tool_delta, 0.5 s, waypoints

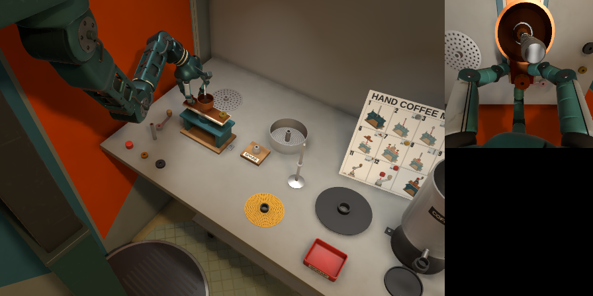R -121 866 1006, 8 100 -5, -92 5 -39, 38, tips 0 -26 152, 21 12 152, -27 16 153. Base. Camera 1774, -2 75 66, 100 2 0

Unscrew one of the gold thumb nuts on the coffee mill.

R492511500501501515494t500500500i500500500m508495498 B500500500
